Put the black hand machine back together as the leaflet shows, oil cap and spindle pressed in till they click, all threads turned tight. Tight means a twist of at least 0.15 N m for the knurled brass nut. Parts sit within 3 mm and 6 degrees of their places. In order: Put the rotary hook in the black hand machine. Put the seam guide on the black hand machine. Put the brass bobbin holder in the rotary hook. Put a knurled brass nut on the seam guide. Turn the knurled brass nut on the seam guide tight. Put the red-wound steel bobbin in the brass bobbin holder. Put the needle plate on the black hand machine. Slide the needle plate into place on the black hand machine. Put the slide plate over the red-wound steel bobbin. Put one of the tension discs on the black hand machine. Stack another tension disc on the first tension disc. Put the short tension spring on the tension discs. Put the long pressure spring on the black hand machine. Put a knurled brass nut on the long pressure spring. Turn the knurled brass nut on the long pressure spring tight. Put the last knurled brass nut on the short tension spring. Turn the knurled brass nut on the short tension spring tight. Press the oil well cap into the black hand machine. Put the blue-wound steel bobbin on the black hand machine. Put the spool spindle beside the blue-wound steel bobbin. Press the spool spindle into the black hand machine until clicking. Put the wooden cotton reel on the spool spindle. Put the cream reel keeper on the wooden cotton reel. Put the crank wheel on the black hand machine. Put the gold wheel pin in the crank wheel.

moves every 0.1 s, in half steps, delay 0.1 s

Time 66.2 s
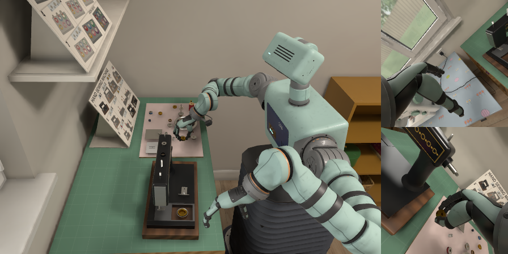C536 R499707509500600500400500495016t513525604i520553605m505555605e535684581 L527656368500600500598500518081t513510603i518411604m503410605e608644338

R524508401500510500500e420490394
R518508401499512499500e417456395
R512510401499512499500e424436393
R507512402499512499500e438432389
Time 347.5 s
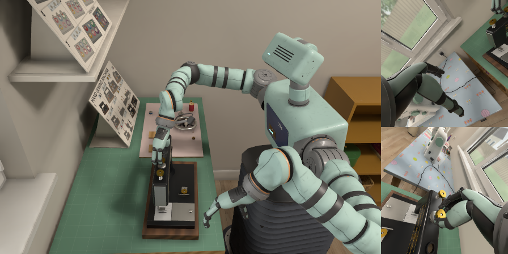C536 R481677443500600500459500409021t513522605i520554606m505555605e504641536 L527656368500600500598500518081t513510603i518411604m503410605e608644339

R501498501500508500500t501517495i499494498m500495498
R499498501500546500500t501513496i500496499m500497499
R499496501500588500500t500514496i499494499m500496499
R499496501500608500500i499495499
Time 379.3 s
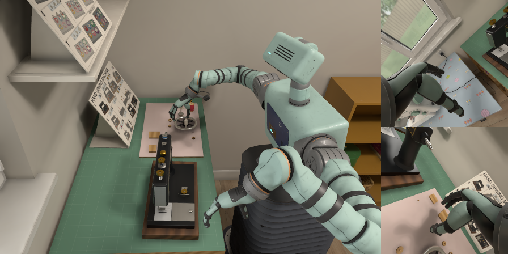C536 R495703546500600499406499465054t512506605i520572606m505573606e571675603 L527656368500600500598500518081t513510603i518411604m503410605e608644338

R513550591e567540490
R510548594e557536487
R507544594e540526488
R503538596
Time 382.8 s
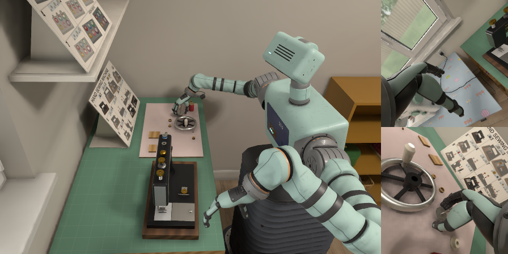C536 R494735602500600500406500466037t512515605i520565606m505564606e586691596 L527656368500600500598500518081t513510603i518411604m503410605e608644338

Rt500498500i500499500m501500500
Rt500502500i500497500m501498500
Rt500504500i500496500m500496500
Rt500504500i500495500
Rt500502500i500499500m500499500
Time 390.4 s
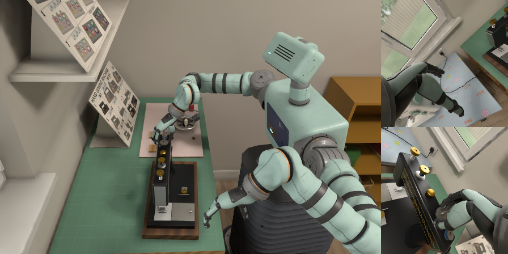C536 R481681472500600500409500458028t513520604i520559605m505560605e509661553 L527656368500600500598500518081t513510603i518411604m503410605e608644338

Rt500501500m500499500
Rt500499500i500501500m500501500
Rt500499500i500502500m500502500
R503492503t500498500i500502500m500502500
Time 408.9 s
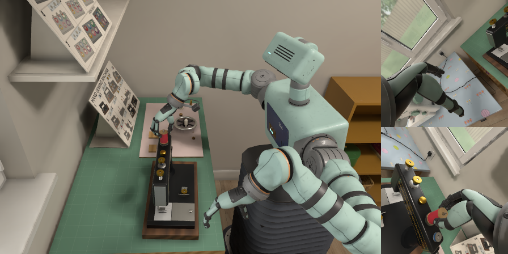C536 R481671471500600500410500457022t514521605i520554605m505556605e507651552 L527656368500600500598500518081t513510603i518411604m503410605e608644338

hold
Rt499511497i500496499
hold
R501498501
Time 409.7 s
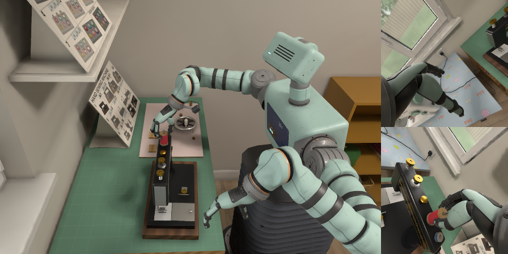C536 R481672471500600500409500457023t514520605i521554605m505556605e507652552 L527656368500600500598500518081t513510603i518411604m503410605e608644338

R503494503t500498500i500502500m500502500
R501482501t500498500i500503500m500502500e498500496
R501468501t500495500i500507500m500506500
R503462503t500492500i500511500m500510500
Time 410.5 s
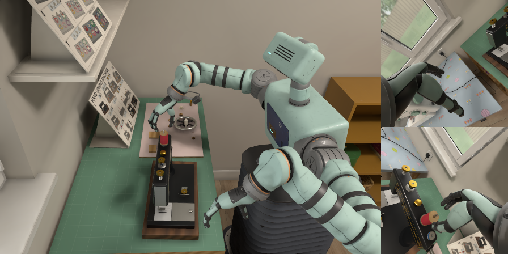C536 R481662473500600500409500458043t513511605i520567605m505568606e507646552 L527656368500600500598500518081t513510603i518411604m503410605e608644338

R503508581
R504520595e538532581
R505528600
R505534600
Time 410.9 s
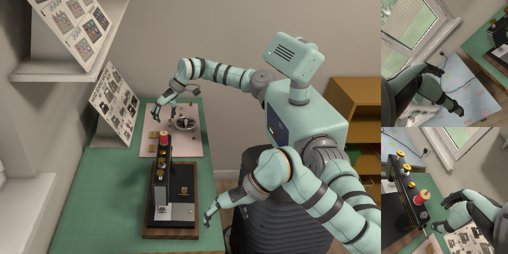C536 R481665490500600500409500458044t513511605i520567605m505568606e513649566 L527656368500600500598500518081t513510603i518411604m503410605e608644338

R506536599
R507538597e571524579
R507540597e577520570
R507540597e585512570
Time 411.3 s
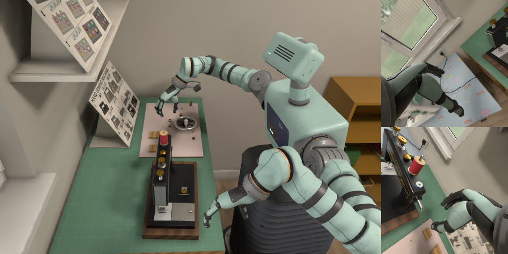C536 R482674512500600500409500458044t513511605i520567605m505568606e528654585 L527656368500600500598500518081t513510603i518411604m503410605e608644338

R510540597e589502560
R510542597e588500551
R510540597e585506543
R510544594e578526532
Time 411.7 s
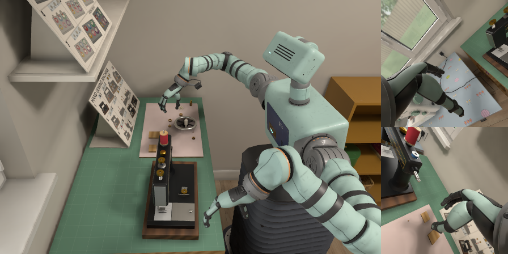C536 R484683533500600499409499458044t513511605i520567605m505568606e548655599 L527656368500600500598500518081t513510603i518411604m503410605e608644338

R510544594e569542521
R511544596e567556514
R511548596
R511544596
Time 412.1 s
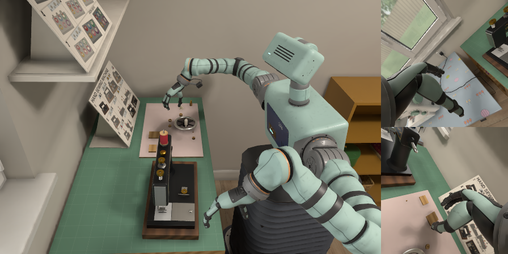C536 R486693554499600499409499458044t513511605i520567605m505568606e565664604 L527656368500600500598500518081t513510603i518411604m503410605e608645338

R514546595
R513546594
R511548593e535544491
R511548593e529542488
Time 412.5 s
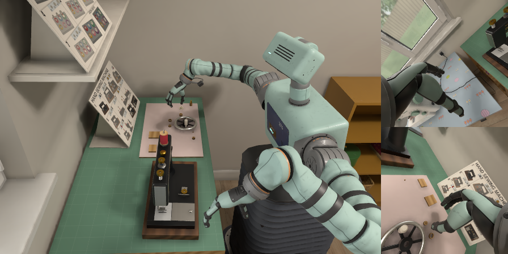C536 R488703575499600500409499458044t513511605i520567605m505568606e577674604 L527656368500600500598500518081t513510603i518411604m503410605e608644338

R513548591e521534489
R513548591e513530488
R514548590
R514550587
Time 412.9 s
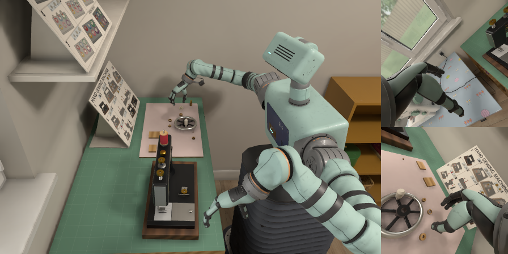C536 R491713595500600500409499458044t513511605i520567605m505568606e582682601 L527655368500600500598500518081t513510603i518411604m503410605e608644338

R511548582
R509544572
R508538560
R507534546
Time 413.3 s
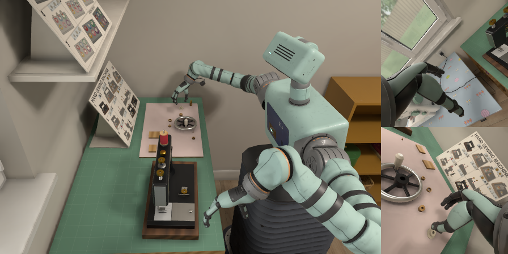C536 R493723613500600500409500458044t513511605i520567605m505568606e581685600 L527656368500600500598500518081t513510603i518411604m503410605e608644338

R506528532
R504522520
R502514510
R502506504500498500500
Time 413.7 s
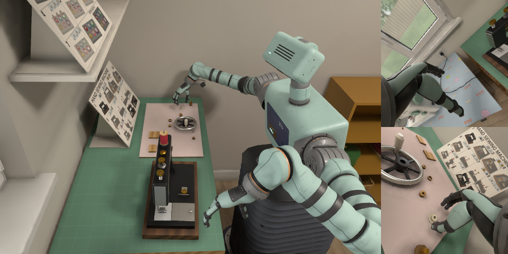C536 R494729620500600500409500458044t513511605i520567605m505568606e578687599 L527656368500600500598500518081t513510603i518411604m503410605e608644338

hold
hold
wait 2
R501496499
R501496496
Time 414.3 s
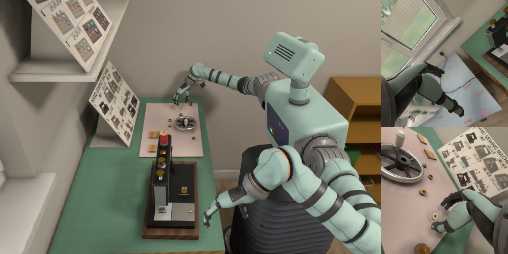C536 R494730620500600500410500457044t513511605i520567605m505568606e578687598 L527656368500600500598500518081t513510603i518411604m503410605e608644338

hold
hold
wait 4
R501508501t500507500i500495500m501494500
R500520503t500513500i500489500m501488500
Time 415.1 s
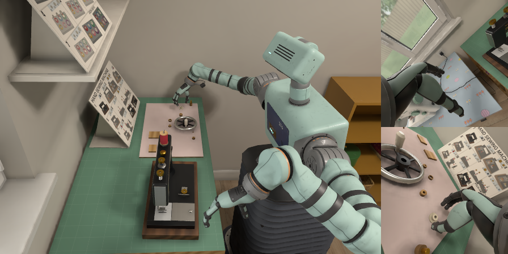C536 R494730620500600500410500457044t513511605i520567605m505568606e578688598 L527656368500600500598500518081t513510603i518411604m503410605e608644338

R501522501t500513500i500488500m500487500
R503520500t500512500i500488500m500487500
R501514499t500502499i500499500m500498499
R501508499t500505498i500498499m500497498
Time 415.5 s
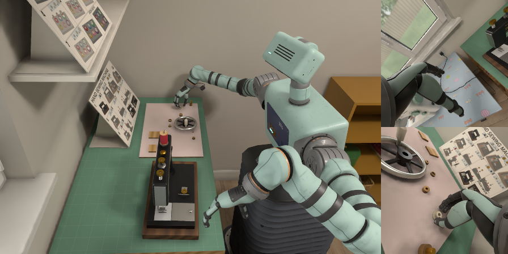C536 R494735620500600500410500457018t513524605i520555605m505555606e577690597 L527656368500600500598500518081t513510603i518411604m503410605e608644338

Rt500503500i500496500m500496500
Rt500502500i500498500m500497500
Rt500505499i500497500m500497500
Rt501509497i499497499m500496498
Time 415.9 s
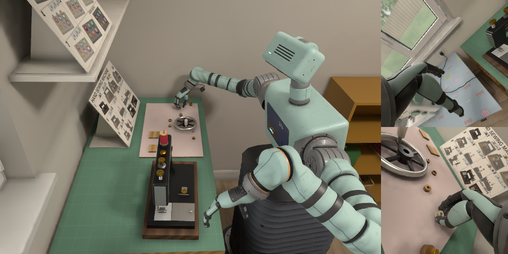C536 R494736620500600500410500457012t513527604i520552605m506551605e576690597 L527656368500600500598500518081t513510603i518411604m503410605e608644338

Rt501507498m500497499
Rm500496499
R501496499t500504499i500497499
R501482496m500497499
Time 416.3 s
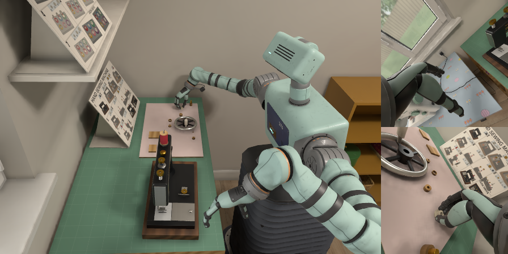C536 R494736620500600500410500457010t513529604i519551605m506550605e576690597 L527656368500600500598500518081t513510603i518411604m503410605e608644338

R501466487t499503499
R498452466i500499500
R497446444e522490509
R497440425t500504499e522490509
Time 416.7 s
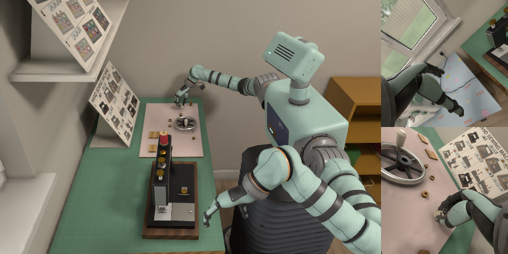C536 R493730617500600500410500457010t513528604i520550605m506550605e579688598 L527656368500600500598500518081t513510603i518411604m503410605e608644338

R496438414e518484510
R494440407e509478511
R494442404e501476511
R494442407e492472512
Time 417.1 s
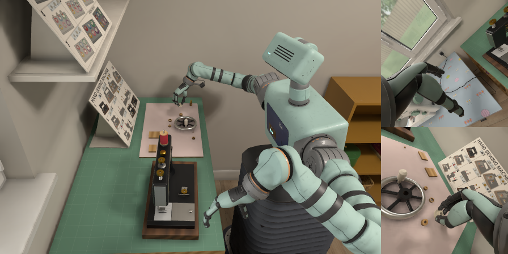C536 R492718599500600501410500457010t513528604i520551605m506550605e583685600 L527656368500600500598500518081t513510603i518411604m503410605e608644338

R496444405e485472511
R494446404e475470510
R493446403e467464511
R494446404e458460508
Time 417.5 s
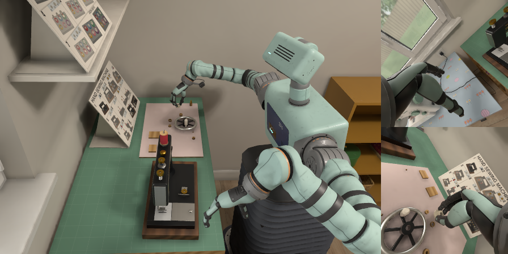C536 R490706578500600501410500457010t513528604i520551605m506550605e580678603 L527656368500600500598500518081t513510603i518411604m503410605e608644338

R494446404e452454506
R494446404e442446502
R493446403e439442499
R494446401e432434493
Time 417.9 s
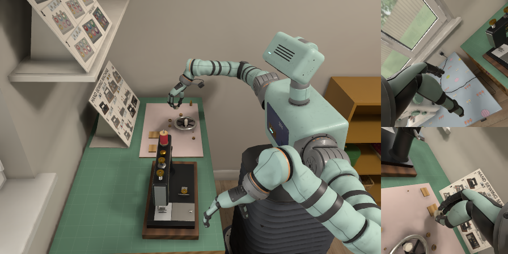C536 R488695557500600501410501457010t513528604i520551605m506550605e570667605 L527656368500600500598500518081t513510603i518411604m503410605e608644338

R494446401e428428485
R494448404e425438476 Le497504500
R494444404e416462465
R494448404e408496456
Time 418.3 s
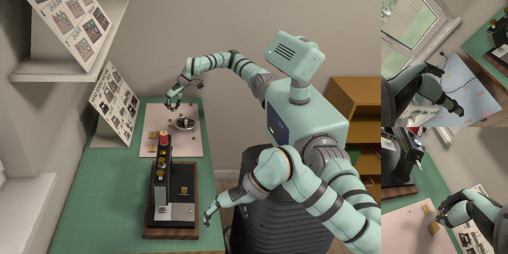C536 R487684536500600501410501457010t513528604i520551605m506550605e555652602 L527655368500600500598500518081t513510603i518411604m503410605e608644338

R493446403e403506444
R493448403e401504431
R494446401e405496424
R496450403e414488419
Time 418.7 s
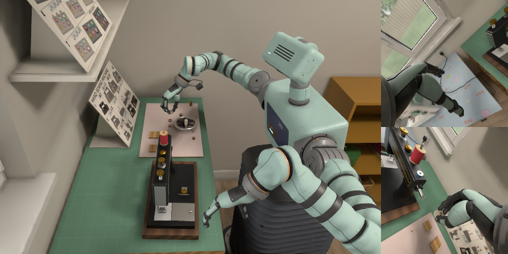C536 R485674515501600501410501457010t513528604i520551605m506550605e534652590 L527656368500600500598500518081t513510603i518411604m503410605e608644338

R496450403e424480414
R496452405e434476412
R496456408e444474410
R496462417e455476418
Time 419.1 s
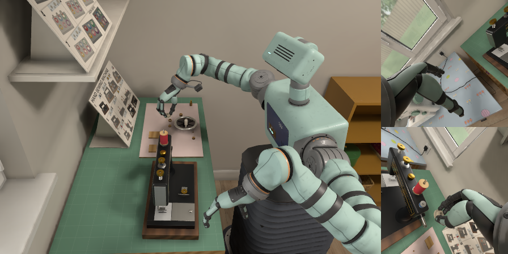C536 R483664493501600501410501457010t513528604i520551605m506550605e516647571 L527656368500600500598500518081t513510603i518411604m503410605e608644338

R497468428e467480428
R497476444
R499484456
R500492470
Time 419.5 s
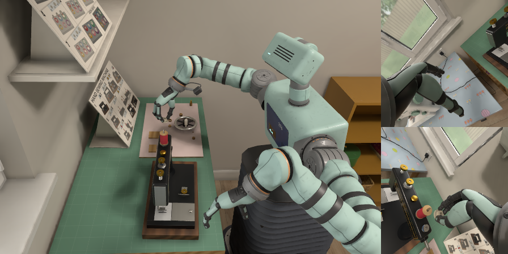C536 R481657476501600501410501457010t513528604i520551605m506550605e509641555 L527656368500600500598500518081t513510603i518411604m503410605e608644338

R500498482t500503500
hold
Rm499498499
hold
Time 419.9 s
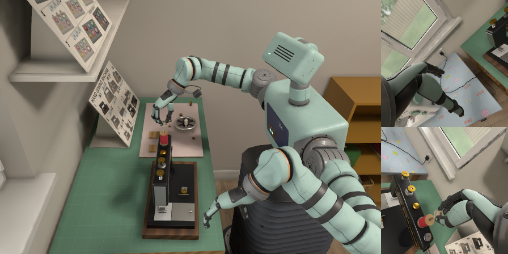C536 R481657471500600500410500457010t513528604i520551605m506550605e507640551 L527656368500600500598500518081t513510603i518411604m503410605e608645338

hold
hold
hold
hold
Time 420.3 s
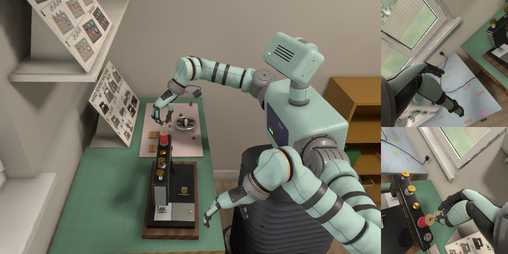C536 R481657471500600500410500457010t513528605i520551605m505550605e507641551 L527656368500600500598500518081t513510603i518411604m503410605e608645338

R502498504
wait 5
Rt499504499m500497499
hold
hold
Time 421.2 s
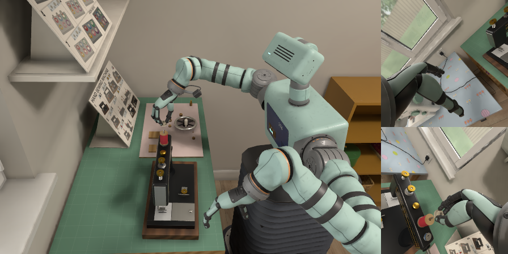C536 R481657471500600500410500457010t513528605i520551605m505550605e507641551 L527656368500600500598500518081t513510603i518411604m503410605e608645338

R503508503
R503518503
R503518503
R503516503
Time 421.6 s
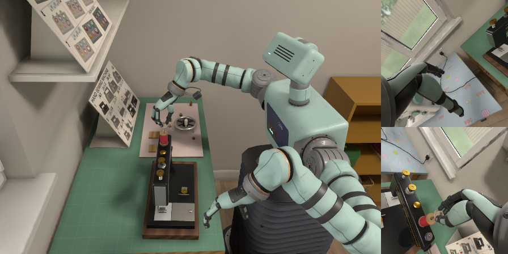C536 R481659472500600500410500457010t513528605i520551605m505550605e507642551 L527656368500600500598500518081t513510603i518411604m503410605e608645338

R502514504
R502508504
hold
hold
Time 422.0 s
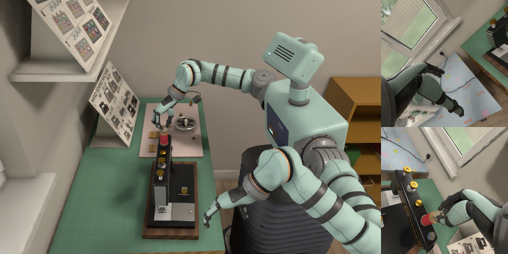C536 R481663472500600500410500457010t513528605i520551605m505550605e507644552 L527656368500600500598500518081t513510603i518411604m503410605e608645338

hold
R501500501
R501502501
R501504501
R503504503
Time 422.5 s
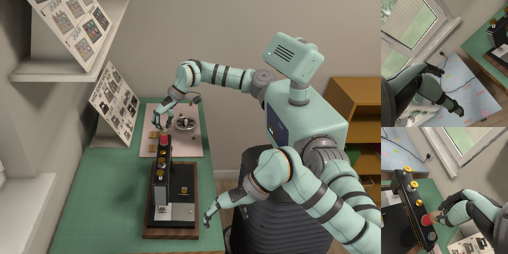C536 R481663472500600500410500457010t513528605i520551605m505550605e507645552 L527656368500600500598500518081t513510603i518411604m503410605e608645338

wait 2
R501496501
hold
R501498501
R503504503
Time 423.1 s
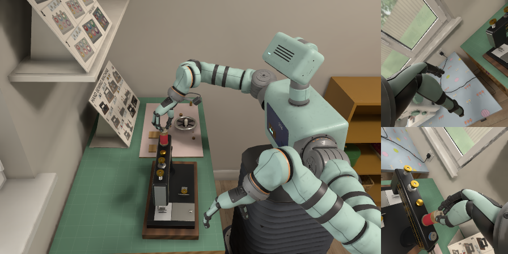C536 R481664472500600500410500457010t513528605i520551605m505550605e507645552 L527656368500600500598500518081t513510603i518411604m503410605e608645338

R503510503
R502510504
R500508503
hold
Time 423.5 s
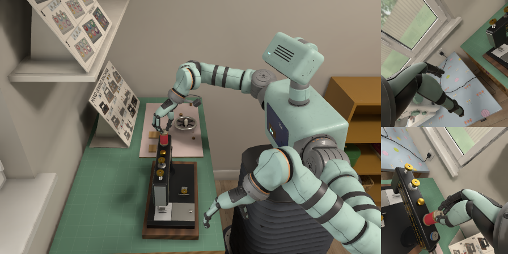C536 R481666472500600500410500457010t512528605i520551605m505550605e507647552 L527656368500600500598500518081t513510603i518411604m503410605e608645338

R503498503
hold
hold
R501498501500502500500t500503499m500498499
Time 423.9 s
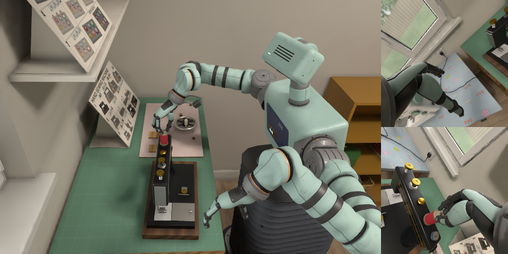C536 R481667472500600500410500457010t512528605i520551605m505550605e507647553 L527656368500600500598500518081t513510603i518411604m503410605e608645338

Rt500501500m500499500
Rt500499500i500501500m500501500
R503494503t500499500i500502500
R503482503t500498500i500503500m500502500
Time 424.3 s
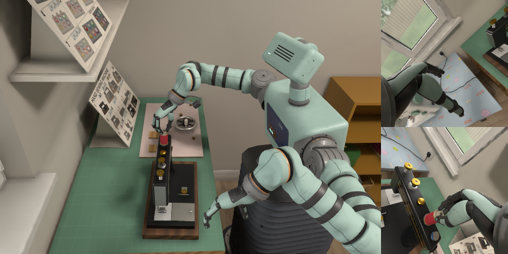C536 R481667471500600500409500458011t513527605i520551605m505551605e507647552 L527656368500600500598500518081t513510603i518411604m503410605e608645338

R502470507500498500500t500497500i500503500m500503500e500494497
R502476525500496500500t500494500i500506500m500506500
R503494548500492500500t500489500i500511500m500511500
R507516570500488500500t500485500i500515500m500515500
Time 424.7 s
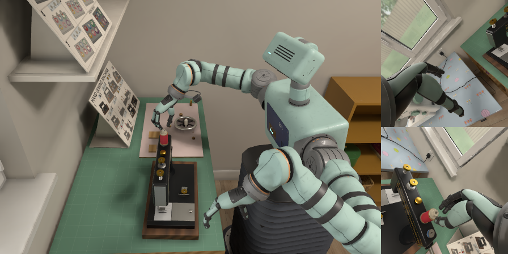C536 R481663475500600500410500456020t512523605i520556605m505556605e508646554 L527656368500600500598500518081t513510603i518411604m503410605e608644338

R508534587500486500500t500483500i500518500m500518500
R510544594500486500500t500481500i500518500m500518500
R513550594500484500500t500482500i500518500m500518500e561550588
R514552593500484500500t500483498m500516500e570548584
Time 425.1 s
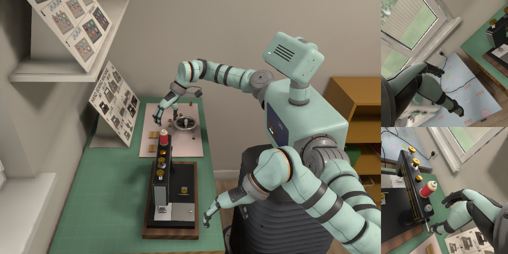C536 R483671493500600500415499447061t512503605i520577605m505576605e517653571 L527656368500600500598500518081t513510603i518411604m503410605e608645338

R514552593501484499500e577538579
R516550594501484499500i500504499e585526573
R517552592501486499500e587522564
R517552592501486499500e590518558
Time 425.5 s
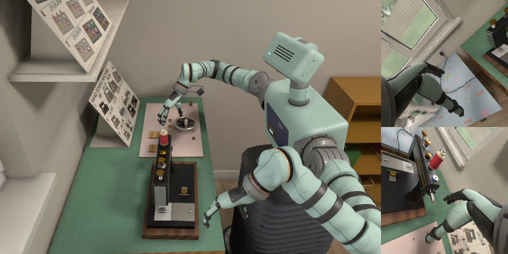C536 R486683513500600499423499436081t512490603i520588605m505589605e534661589 L527656368500600500598500518081t513510603i518411604m503410605e608645338

R518552591501484499500e586520547
R520552589501484499500e583526536
R520554589500484500500e579534525
R521554591501484499500e575544515
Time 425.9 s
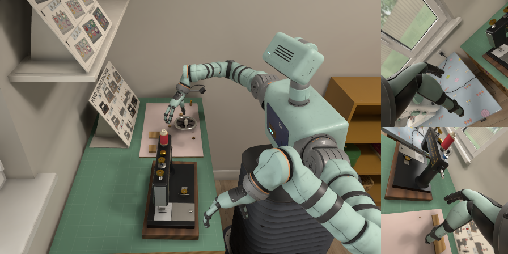C536 R490695533500600499431499427081t512489603i520589604m505589605e554666600 L527656368500600500598500518081t513510603i518411604m503410605e608645338

R521554591503484500500
R520556589503484500500
R519558587501484499500
R518560583501484499500
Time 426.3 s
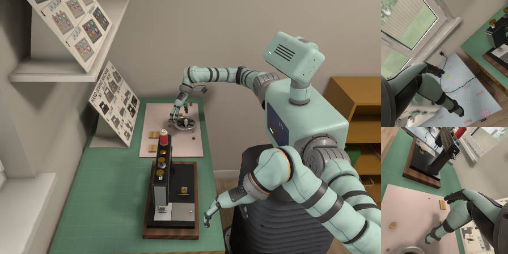C536 R494707553499600499441499420081t512489603i520589604m505589605e570675602 L527656368500600500598500518081t513510603i518411604m503410605e608644338

R516560578501486499500
R513556567501486499500e518532489
R510552555501488499500e508530488
R508546539501490499500e504524490
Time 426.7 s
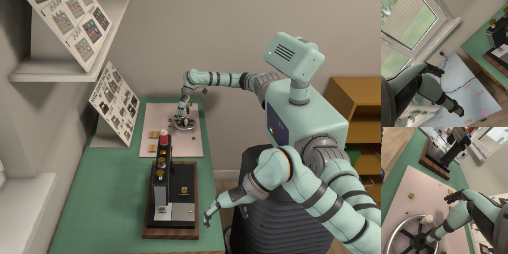C536 R497720569500600499450499413081t512489603i520589604m505589605e578682601 L527656368500600500598500518081t513510603i518411604m503410605e608644338

R506538527501492499500
R504526514
R505516507503498500500
R503508503501498501500
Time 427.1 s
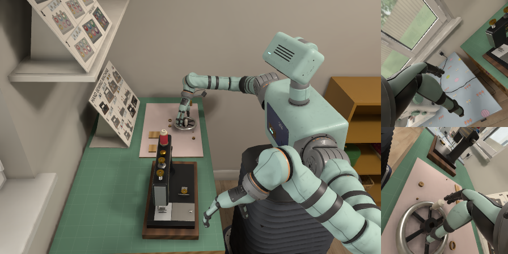C536 R498728575500600499454500411081t512489603i520589604m505589605e579687599 L527656368500600500598500518081t513510603i518411604m503410605e608644338

hold
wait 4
R501496499
hold
R501496499
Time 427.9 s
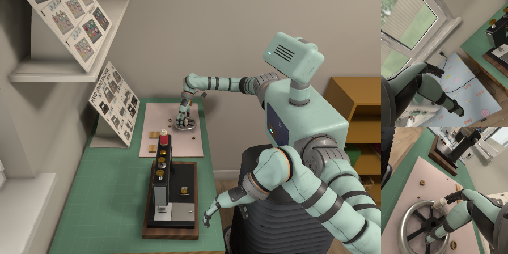C536 R498729575500600500455500411081t512489603i520589604m505589605e579687599 L527656368500600500598500518081t513510603i518411604m503410605e608644338

hold
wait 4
R501510501
R501522501
R501524501
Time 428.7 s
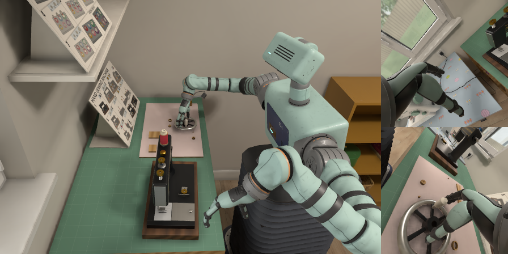C536 R498730575500600500455500411081t512489603i520589604m505589605e579688598 L527656368500600500598500518081t513510603i518411604m503410605e608644338

R501520501
R501514501
R503508500
R503502500
